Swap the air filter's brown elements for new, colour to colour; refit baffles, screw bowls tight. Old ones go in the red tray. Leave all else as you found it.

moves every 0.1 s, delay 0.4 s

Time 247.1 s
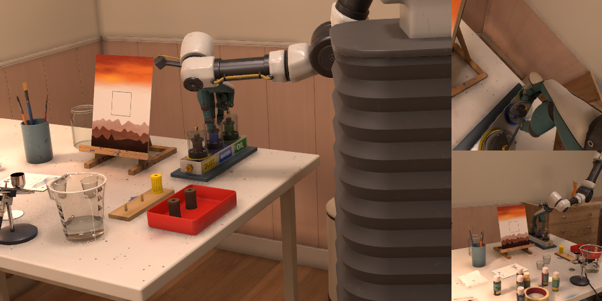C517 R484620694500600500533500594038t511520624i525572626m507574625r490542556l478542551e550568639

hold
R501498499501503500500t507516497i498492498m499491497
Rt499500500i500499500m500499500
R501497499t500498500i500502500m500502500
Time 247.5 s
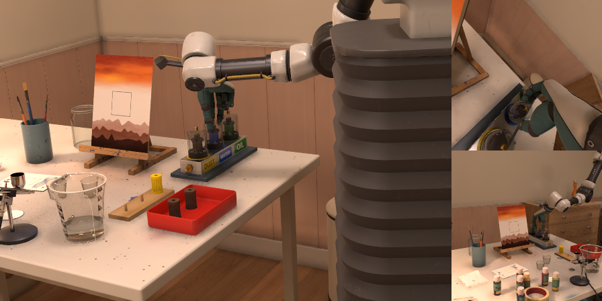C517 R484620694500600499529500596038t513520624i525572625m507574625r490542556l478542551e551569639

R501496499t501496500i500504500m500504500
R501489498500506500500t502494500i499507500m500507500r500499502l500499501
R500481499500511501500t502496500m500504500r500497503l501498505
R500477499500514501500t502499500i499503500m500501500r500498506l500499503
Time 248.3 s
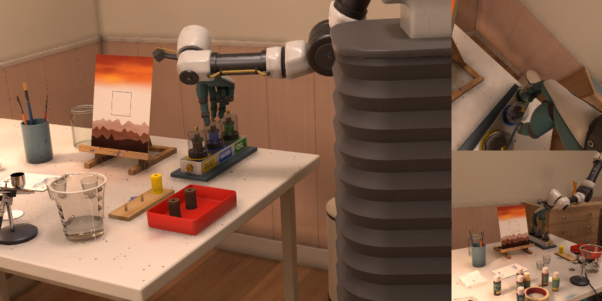C517 R484615694500600500541500591052t514513624i525580626m507580626r490540559l478540554e549568640

R483498467500514500500r500500502l500500502
R483501467500514500500r500500502
R486501474500513500500r500500502
R493501485500508500500l500501501
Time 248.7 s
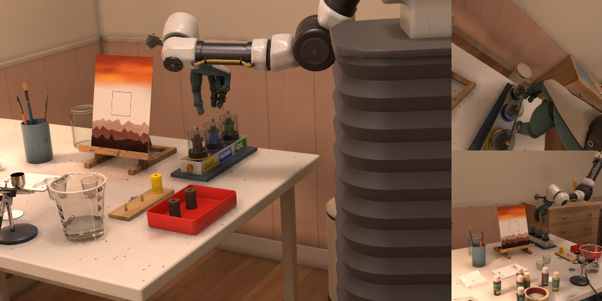C517 R481608690500600500559500581051t515514624i524579626m507580626r490540563l479538557e542565639

R499499495
hold
hold
hold
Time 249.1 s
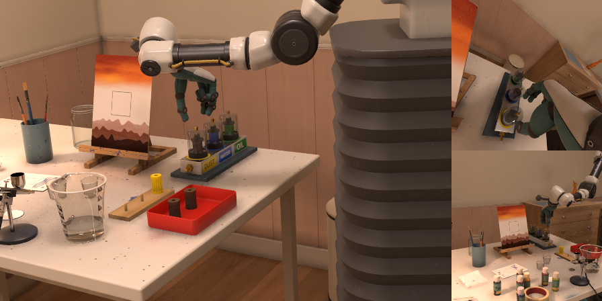C517 R474609679500600500574500567051t515514624i524579626m507580626r490540565l479538559e531560631

hold
hold
R500499499
hold
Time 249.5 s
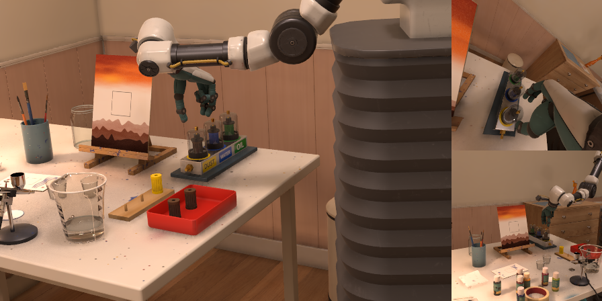C517 R474609678500600500574500567051t515514624i524579626m507580626r490540566l478539560e530559631

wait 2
R502500498
R503504498
R503513498
R502520499
R501520499
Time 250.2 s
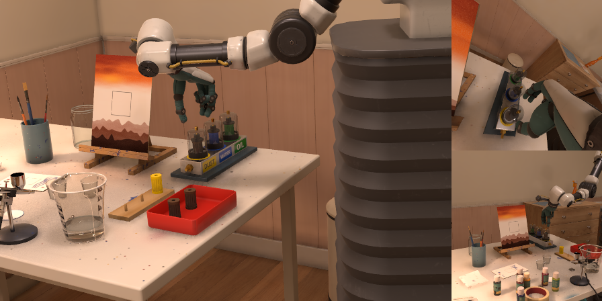C517 R474609678500600500574500567051t515514624i524579626m507580626r490540566l478539560e529559631

R500515499
R501508499
hold
hold
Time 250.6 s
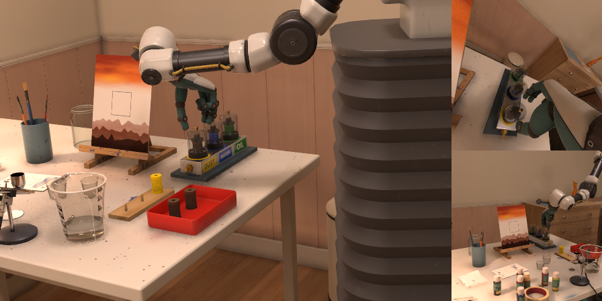C517 R475615678500600500574500567051t515514624i524579626m507580626r490540566l478539560e530559630

hold
hold
R500498500t500506500i500495500m500495500
R500498500500499500500t500510500
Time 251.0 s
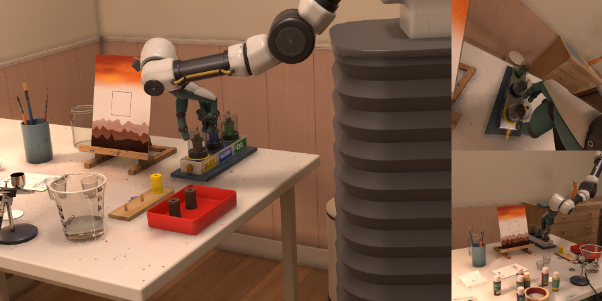C517 R474620678500600500574500567051t515514624i524579626m507580626r490540566l478539560e529559630

R500498500500498500500t500505500i500494500m500495500
R501498499500496500500t500498500i500499500m500494500
R502498499500493501500t501506499i499496499m500496499
R501498499500490501500t502521496i499490498m500492497r500501498l500500498
R501498499500487500500t502533491i498485497m499487495r500500497l501500497
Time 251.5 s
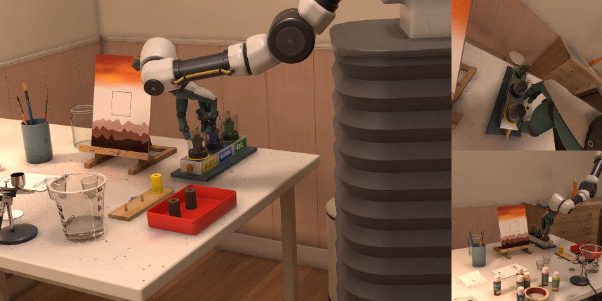C517 R474620678500600500574500568043t514518625i524576626m507576626r490540566l478539560e529559630

R500498499500487500500t502535489i498484496m499486495r500500497
R500498499501492500500t500535489i498482496m500485495r500500497l501501497
Rt498534489r500500497
R500498500500499500500m501485495r500500497l500500498
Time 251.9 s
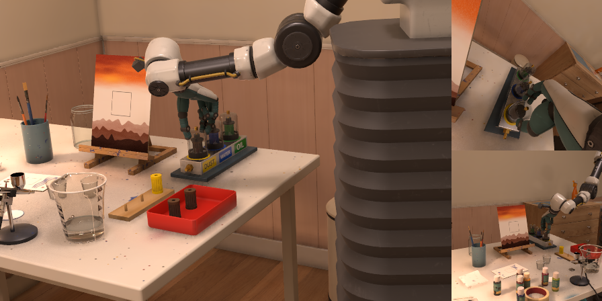C517 R474620678500600500563500577039t517519624i524574625m506573625r490540564l479539558e533562629

Rt497534489r500500497l500500498
hold
R500498500500497500500t496533489r500501497l500501498
R500498500500487500500t495532490i499482496m501486496l500501498
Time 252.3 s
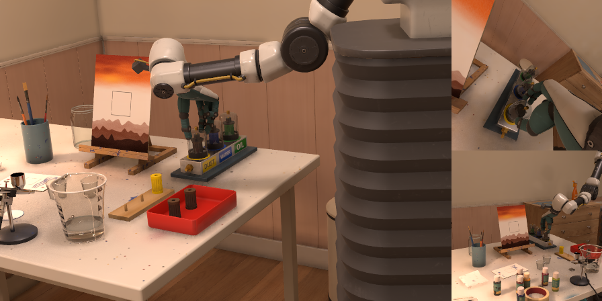C517 R474620678500600500558500581038t519520624i523574625m505573625r490540561l479540555e535563628

R500498500500474501500t494531490i499483496
R501498500500461501500i499484496r499501499l500501499
R501498500501452500500t496530490l500501499
R502498499501450500500t499529491m500486495r500502499
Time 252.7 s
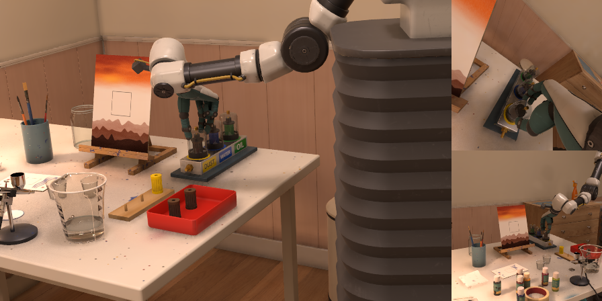C517 R474620678500600500555500583038t518520624i523574625m505573625r490541558l479541553e535563628

R502498499500448500500t502529492i498486497
R502498499500449500500
R502498499500449501500
R502498499500449501500
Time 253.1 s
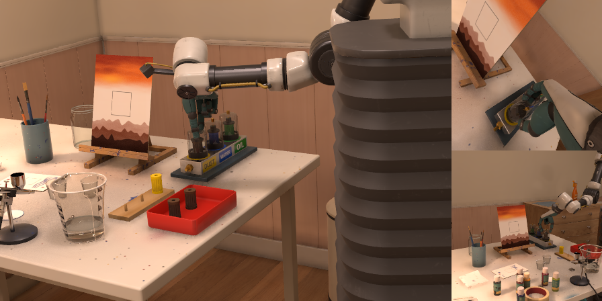C517 R474620678500600500500500600039t511520624i524573625m507574626r490542556l478542551e549571628

R502498500500449500500
R501498500499451500500t504529492
R501498500499453500500
R501498500499455500500
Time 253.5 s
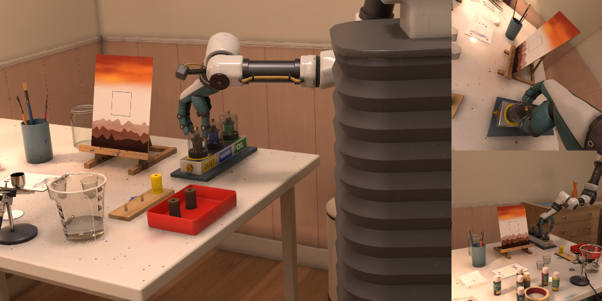C517 R474620678500600500431500572039t511520624i524573625m507574625r490543556l478542551e567574635

R501498499499456500500
R501498499500456500500
R501498499500455500500
R501498499499455499500
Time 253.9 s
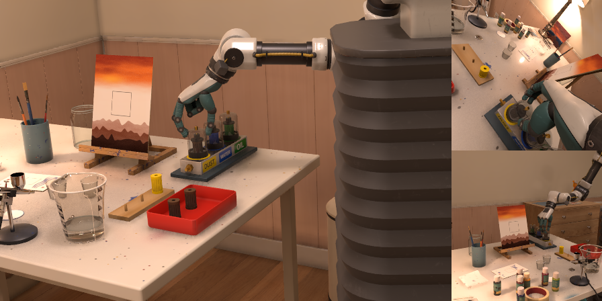C517 R474620678500600501400500510039t513520624i525574625m506574625r490543556l478542551e575569651

R501498500499454499500
R501498500499453499500t504529492
R501498499500454499500
R501498499500456499500
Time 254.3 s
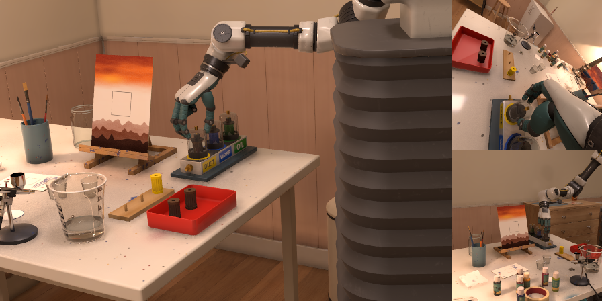C517 R474620678499600501415500447039t513520624i524574625m506574625r490543556l478542551e569562663

R501498498499469499500
R501498498499486499500
hold
hold
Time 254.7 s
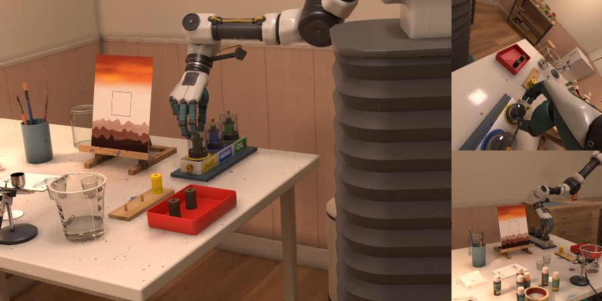C517 R474620678499600501466501406039t514520624i524574625m506574625r490543556l478542551e548556662

hold
hold
R502498498
hold
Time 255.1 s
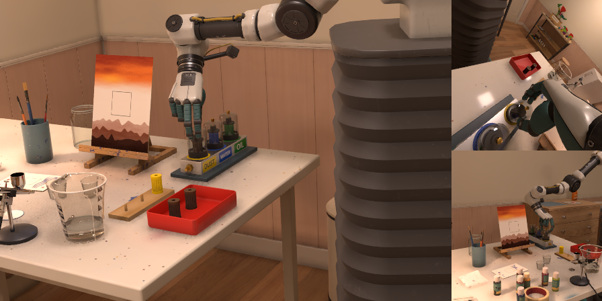C517 R474619678499600500486500401039t514520624i524574625m506574625r490543556l478542551e537550659

hold
R502498498500501500500t502519495i498490498m500491497
R502498498500502500500t500505500i500498500m500498500
R502498498500506500500t500499500i500502500m500501500
R502498498500512500500t501497500i500504500m500504500
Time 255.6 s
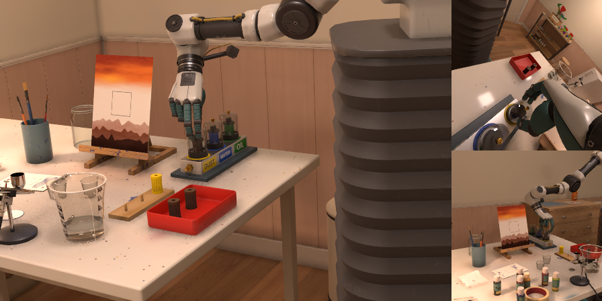C517 R474619678500600500485500401039t514520624i524574625m506574625r490543556l478542551e537550659

R502499500501526500500t501495500i500506500m500505500r500500501l500500501
R502498500500540500500t502497500i500503500m500505500r500498504l501498503
R502497499500546501500m500501500r500499503l501497504
R501497498500548501500t501501500r500498506l500499503
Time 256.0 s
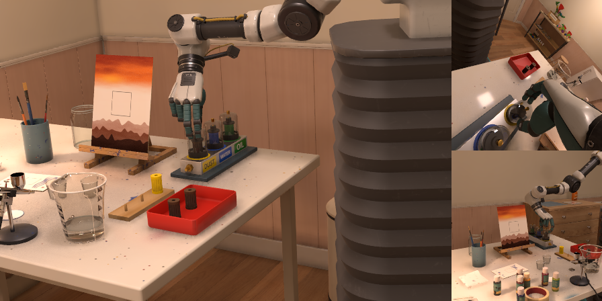C517 R474619678500600500479500402043t513517624i524575625m506575625r490543556l478542551e541553660

R500498498500547501500l500499502
R499498498500546501500r500500504l500500502
R499498499500544501500i499500500r500500502
R499498499500543501500r500500502l500500502
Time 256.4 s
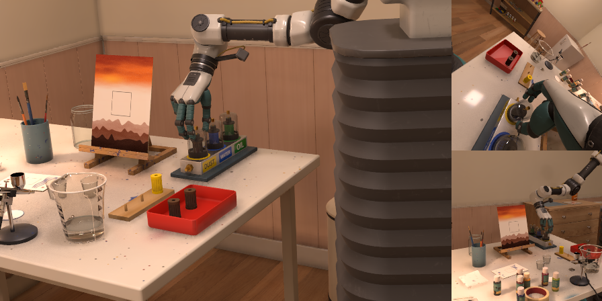C517 R475620678501600500436501423050t515514624i524579625m506580625r490541559l479540554e558558664

R500499499501544500500r500500502
R500499499501546500500l500500502
R500499499501549500500
R500499499501550500500
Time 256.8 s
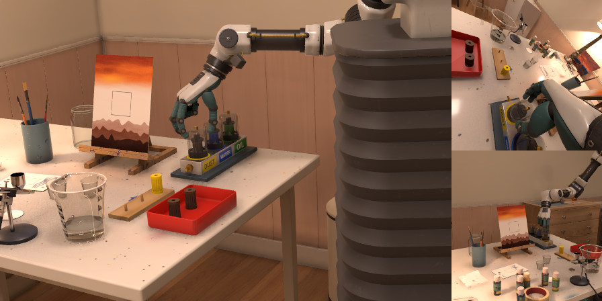C517 R475619678500600500402500480049t515515624i524579625m506579625r490541564l478540556e573564660

R499499500501552499500l501500501
R499499500501553499500i500499500
R499499499501553499500
R500499499501553499500
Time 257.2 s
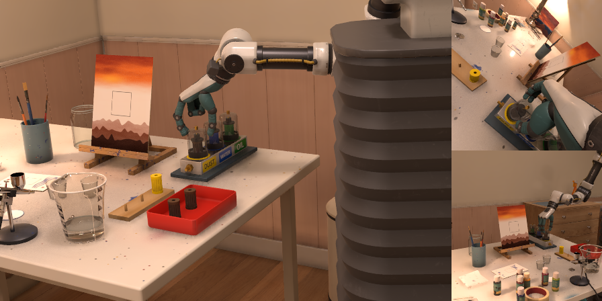C517 R475619678500600499411500545049t515515624i523579625m506579625r490541566l478540558e574572645

R500498499501552499500
R500498499500552499500
R500498499500553499500
R500497499500552499500
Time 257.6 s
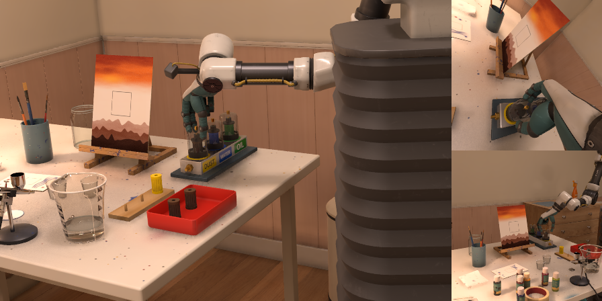C517 R475619678499600499468501595049t515515624i523578625m506579625r490541566l479539559e560574631

R500497499500552499500
R501497499500538499500
hold
R502497499500503500500
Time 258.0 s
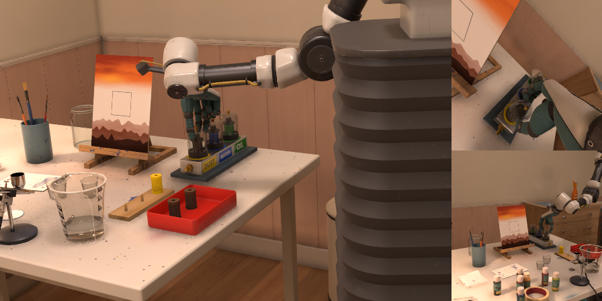C517 R475620678499600499542501591049t515515624i523578625m506579625r490541566l479539559e540567628

hold
Rt500502500i500497500m500497500
R500499499500498500500t500505500i500495500m500495500
R500499499500496500500i500495500m500495500
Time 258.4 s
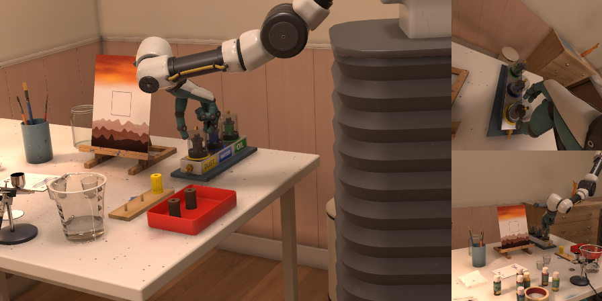C517 R474620678500600500582500557049t515515624i523578625m506579625r490541566l479539559e526556631

R501499499500481500500t500500499i500495500m500495500
R501498499500462501500t500501500i500499500m500499500
R501498498500450501500t500509499i500496499m500496499r500500499l500500499
R501498498501446500500t501518497i499493498m500493497r500500497l500500497
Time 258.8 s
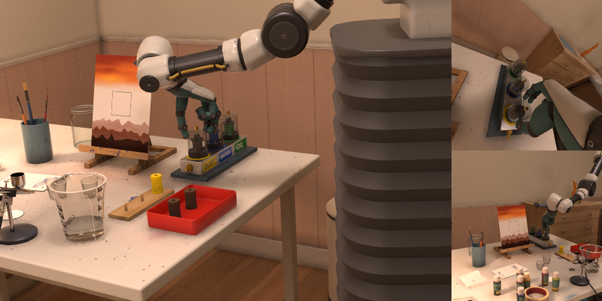C517 R474619678500600500582500558045t515516624i523576626m506576625r490541566l479539559e526556631

R500498499501447500500t501521496i499489498m500491497
R500498499500446501500r500500497l501500497
R501498499500447501500i499488498m500489497r499500497
R501498499500447501500l500500498
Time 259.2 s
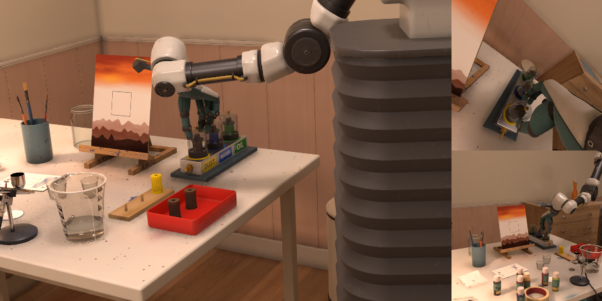C517 R475619678500600499538501593041t516518624i524575626m506574625r490541565l479540559e544568628

R500498498500447500500r500500497l500500498
R500498498500447500500
R501498498500448501500r500501497l500501498
R501498498500450501500
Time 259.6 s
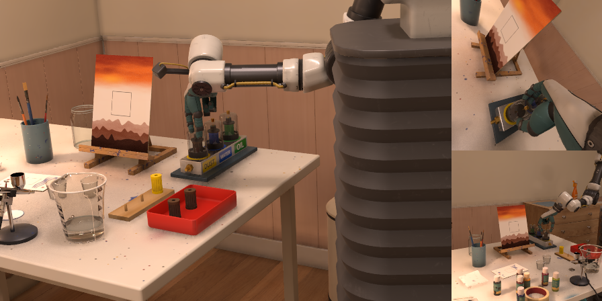C517 R475619678500600500461500592040t515520624i524575625m506574625r490540561l479540555e564574633

R501498498499452500500
R501498498499454500500r500501498l500501498
R501498498499456500500
R501498498499456500500
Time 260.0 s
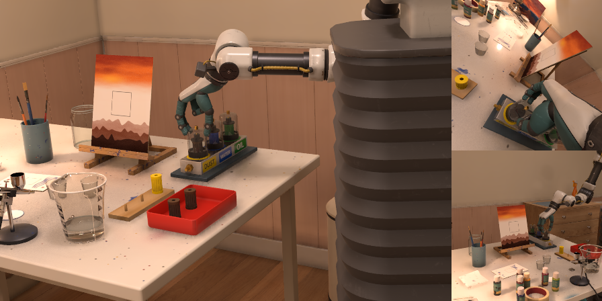C517 R474619678500600500412500547039t515520624i524575625m506574625r490541559l479540553e573572644

R502498498499456499500t503519496r499502499
R502498498499454499500
R502499498499452499500
R502499498499453499500
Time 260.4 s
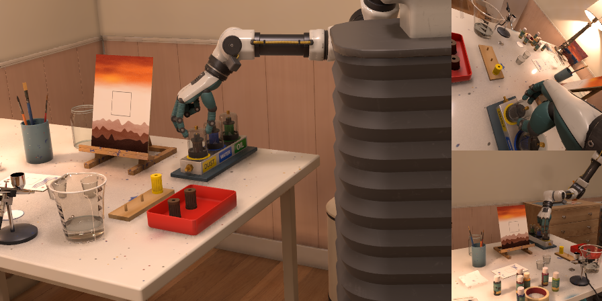C517 R474619678500600501404500473039t514520624i524574625m506574625r490542556l478541551e571563662

R502498498500455500500
R502498498500460500500
R502498498500474499500
hold
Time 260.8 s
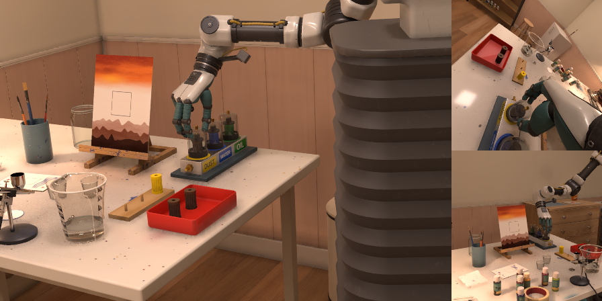C517 R474619678500600501442500418039t514520624i524574625m506574625r489543556l478542551e552557663

hold
R503498499
R502498499500500500500t504521496m500491497
hold
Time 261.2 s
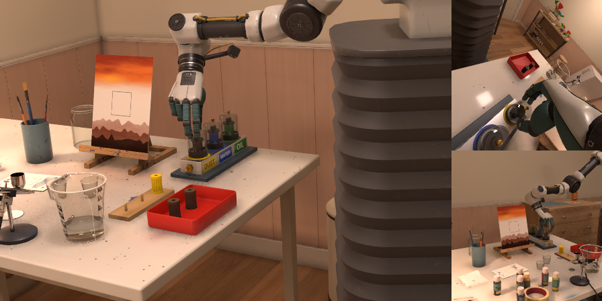C517 R474619678499600500484500401039t515519624i524573625m506573625r489543556l478542551e538551660

hold
hold
R502498499500502500500t503518496i498491498m500492497
R503498499500504500500t501508499i499496499m500497499
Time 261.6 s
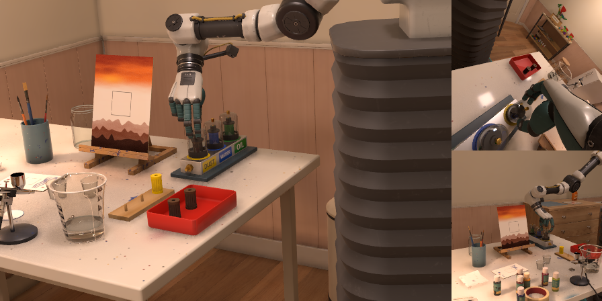C517 R474619678500600500486500401039t514519624i524573625m506573625r489543556l478542551e537551659

R503498499500507500500t500499500i500501500m500501500
R502498499501513500500t501497500i501503500m500503500
R502499500501527500500t502496500i500505500m500504500
R502498500500540500500
R502498499500547500500t500499500i500502500m500502500
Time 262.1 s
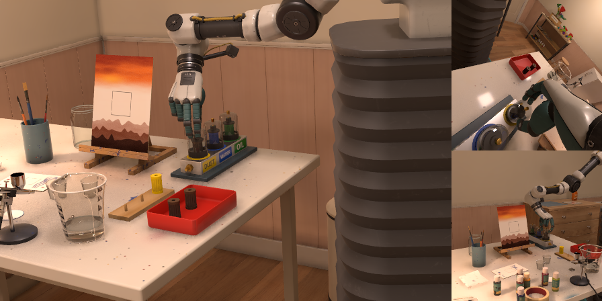C517 R474619678500600500485500401040t514518624i524573625m506573625r489543556l478542551e538551660

R500497499500548501500m500501500
R499497499500547501500
R499498498500546501500
R500498498500545501500
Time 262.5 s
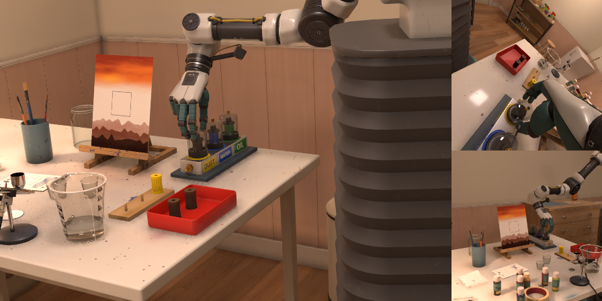C517 R475619678501600500451501413049t515514624i524578625m506577625r489543556l478542551e552557663

R500498498500545501500
R499498499501546501500
R499498499501548501500
R500498499501549501500
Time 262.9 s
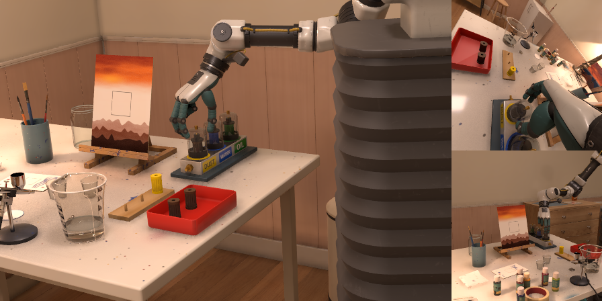C517 R475619678501600500407501464050t515514624i524578625m506578625r489543556l478542551e570563662

R499498499501551500500r500498502l500499502
R499498499501552500500
R499498499501552500500r500499502
R499498499501552500500r500500503l501499502
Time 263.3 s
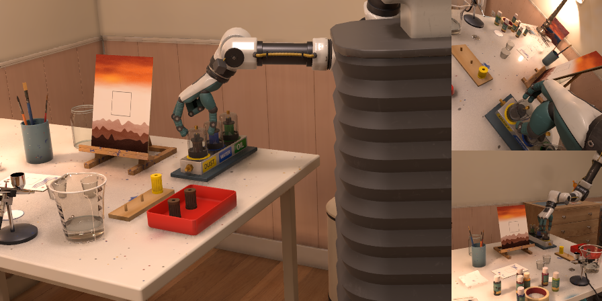C517 R475619678500600499405501530050t515514624i524578625m506579625r489543556l478542551e575570649

R499498499501553500500r500500502l501499502
R499497500501553500500t500501500r500499504l501499504
R500497500501553499500r500499505
R500497499500553499500r500499505l501500504
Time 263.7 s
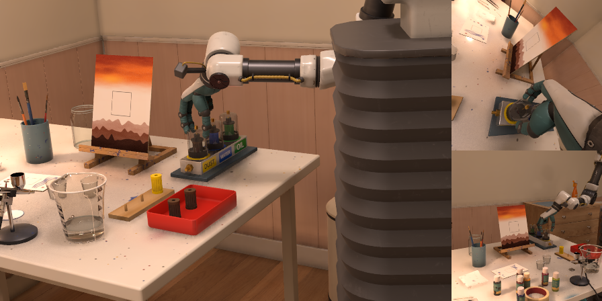C517 R475619678500600499451501587050t515514624i524579625m506579625r490542558l478541552e564574634

R500497499500553500500l500500502
R500497500500551500500r500500502l500500502
R501497500500534499500
R501496499500515499500
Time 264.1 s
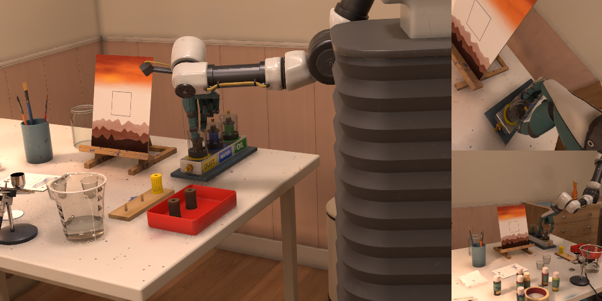C517 R475619678499600500526501597049t515514624i524579625m506579625r490541562l478539556e545569628

hold
hold
R501498499
hold
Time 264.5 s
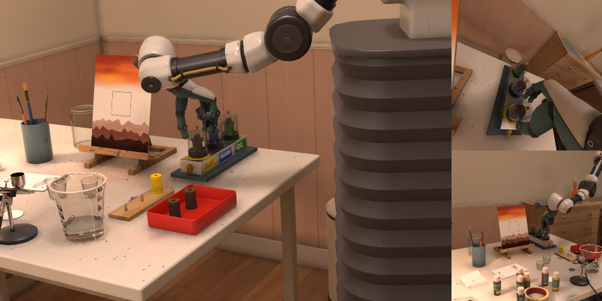C517 R474619678500600500581500559049t515515624i524579625m506578625r490540566l478539559e526556631

R500499500
R500499501
hold
hold
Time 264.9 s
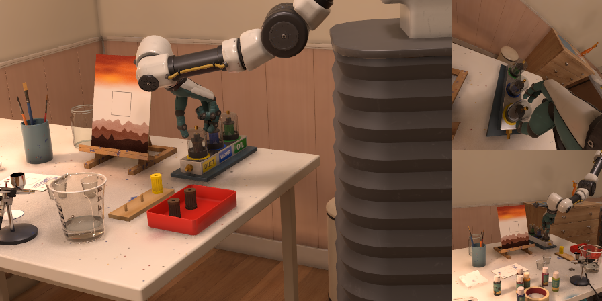C517 R475619678500600500582500557049t515515624i524579625m506578625r490540566l478539559e526556631

hold
R501498499501498500500t500505500i499495500m500495500
R500498499501493500500
R500498499500475501500t500505500i500495500m500495500
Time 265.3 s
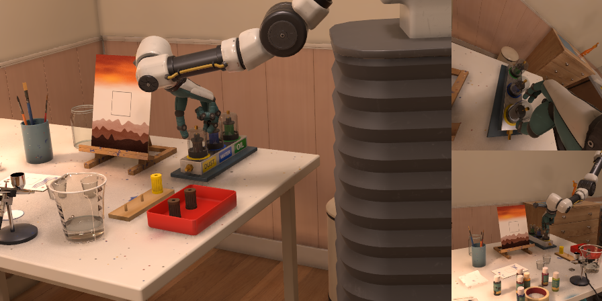C517 R474619678500600500582500557049t515515624i524579625m506578625r490540566l478539559e525555631

R501499499500457501500t500499500i500495500m501500500
R502498499500449500500t501506499i500497499m500496499
R502498499500447500500t501515497i499494499m500493498r500500497l501500498
R501498499501446500500t501522495i499491498m500490497
R501498499501446500500r500500497l501501497
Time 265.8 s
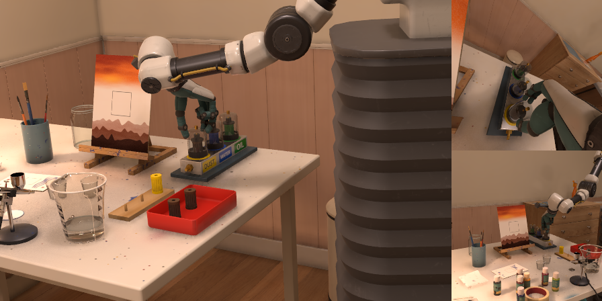C517 R474619679500600500572500570042t515518625i524575625m506575626r490540566l478539559e530559630

R501498499500447501500i499490498m500490497r500500497
R501498500500447501500t499520496l501500498
R501498500500446501500r500500497l500500498
R501498500500447500500
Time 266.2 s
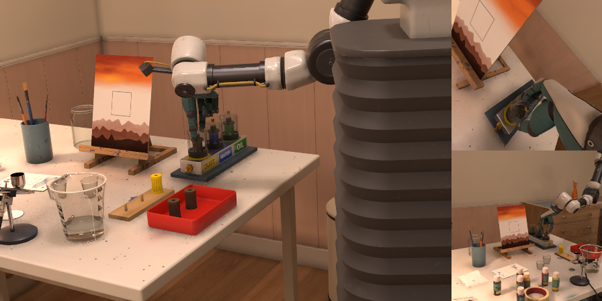C517 R474619678500600500503500600040t516519624i524573625m506574625r490540564l479539558e550571628

R501498500500448500500r500501497l500500498
R501498500500450501500
R501498500500453501500r500501497l500501498
R501498500499455500500
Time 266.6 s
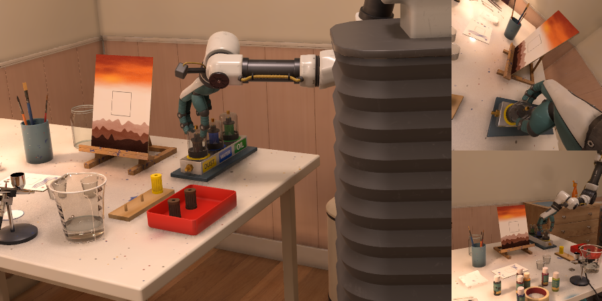C517 R474619678500600500432500573040t516519624i524573625m507574625r490540561l479540555e568574637

R501498500499456500500
R501498500499455500500t499520496i499489498r500501499l500501499
R500498500500455500500
R500498500500454500500
